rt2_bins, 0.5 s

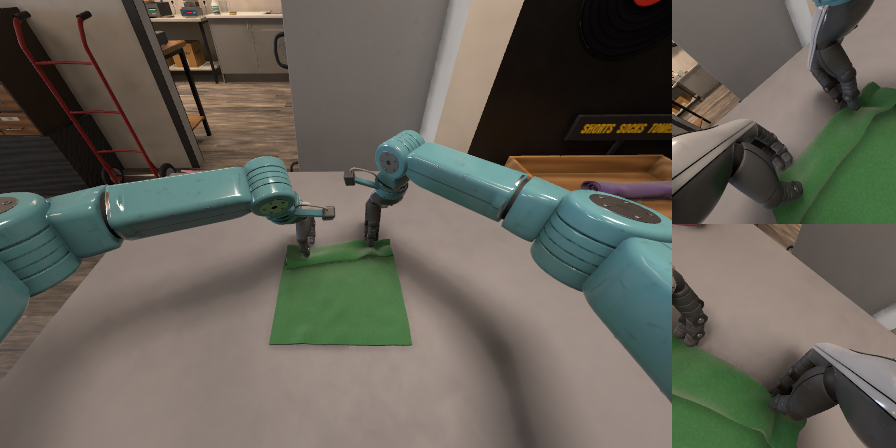R 610 -79 840, -46 12 -88, 89 -3 -46, 0, tips 15 36 125, 21 50 125, 3 50 126. L 580 63 854, -15 -9 -98, -99 4 15, 28, tips 15 -25 124, 21 -68 126, 4 -68 125. Base. Head 0 43. Camera 186 0 1283, 73 0 -68, 0 -100 0

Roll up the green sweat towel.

0 128 128 128 128 128 128 255 128 128 128 128 128 128 128 128 128 128 128 124 128 123 128 180 128 128 128 128 128 128 128 128 128 128 128 128 128 128
